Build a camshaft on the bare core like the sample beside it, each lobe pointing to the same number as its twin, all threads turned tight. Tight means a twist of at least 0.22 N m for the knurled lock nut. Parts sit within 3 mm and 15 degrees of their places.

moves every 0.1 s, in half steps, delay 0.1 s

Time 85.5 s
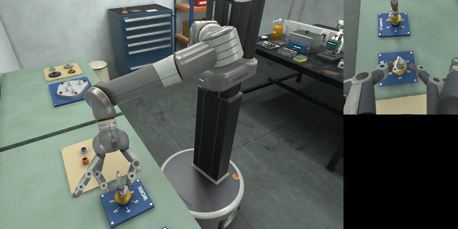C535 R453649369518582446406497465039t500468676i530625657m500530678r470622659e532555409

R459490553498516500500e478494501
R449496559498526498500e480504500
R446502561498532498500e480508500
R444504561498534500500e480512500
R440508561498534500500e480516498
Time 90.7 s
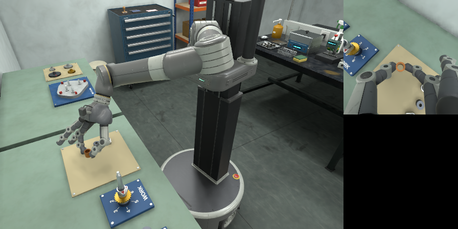C535 R423643398473579445409498542019t500477676i530603672m500519678r470608670e535558409

R564450438500506500500e600480512
R566454436500506500500i500496502e598490516
R566458434500506500500e594492520
R568462434500504500500e587492524
R570466432500502500500e581498526
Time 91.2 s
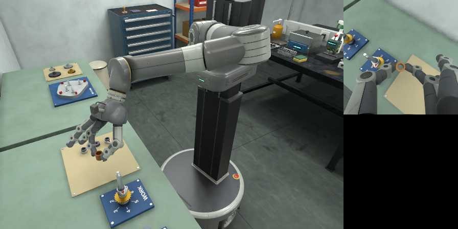C535 R441630381469579447412497548019t500477676i530597676m500519678r470608670e561554414

R564476440500502500500
R551488451
R535498465
R521504479
R510506488
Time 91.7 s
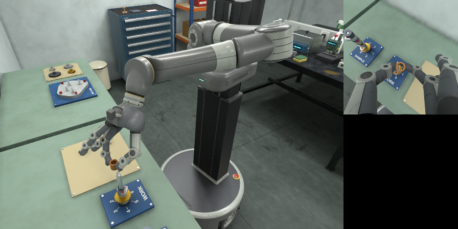C535 R455626367468579448413497549019t500477676i530597676m500519678r470608670e573556418

R504506496
R502504500
R500502500
hold
hold
